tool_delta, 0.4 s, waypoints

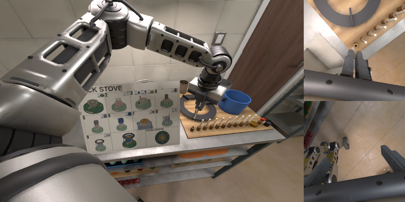R 433 267 -114, 0 100 0, 84 0 -54, 110. L 205 306 313, 12 98 12, 70 0 -71, 6. Base. Head 33 41. Camera 480, 0 66 75, 100 0 0

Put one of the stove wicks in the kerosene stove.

L533423457500500500501 B500500500
